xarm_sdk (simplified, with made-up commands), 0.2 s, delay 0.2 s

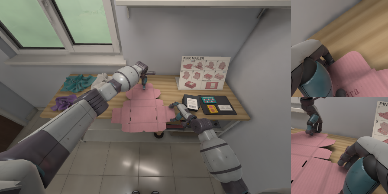R 589 -193 793, 28 47 -84, 95 -3 30, 82, tips 23 6 153, 30 108 155, 7 109 154. L 867 27 792, -29 0 -96, -96 -1 29, 30, tips 24 -24 133, 24 -94 136, 8 -55 94. Base. Head 1 50. Camera 140 2 1515, 64 1 -76, 2 -100 0
right.set_servo_cartesian([588.9, -193.1, 793.3, 160.3, -27.1, 97.8])
right.set_gripper_position(583)
right.move_thumb(22.8, 6.0, 153.4)
right.move_index(30.1, 107.6, 154.9)
right.move_middle(6.5, 108.5, 154.3)
left.set_servo_cartesian([867.1, 27.2, 792.2, 163.2, 0.2, -89.4])
left.set_gripper_position(216)
left.move_thumb(23.9, -24.0, 133.2)
left.move_index(24.1, -94.5, 135.7)
left.move_middle(8.2, -54.8, 93.5)
base.move(0.0, 0.0, 0.0)
head.move(1.1, 50.0)

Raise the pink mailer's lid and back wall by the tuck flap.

right.set_servo_cartesian([594.4, -193.0, 780.9, 170.3, -27.9, 92.9])
right.set_gripper_position(567)
right.move_thumb(18.5, 8.2, 153.4)
right.move_index(30.1, 107.8, 154.9)
right.move_middle(6.1, 108.7, 154.5)
left.set_servo_cartesian([863.0, 24.9, 818.6, 163.0, 0.0, -89.6])
left.set_gripper_position(205)
left.move_thumb(24.1, -23.4, 133.9)
left.move_index(24.6, -91.6, 134.1)
left.move_middle(8.2, -54.4, 93.2)
base.move(-0.2, -0.1, 0.0)
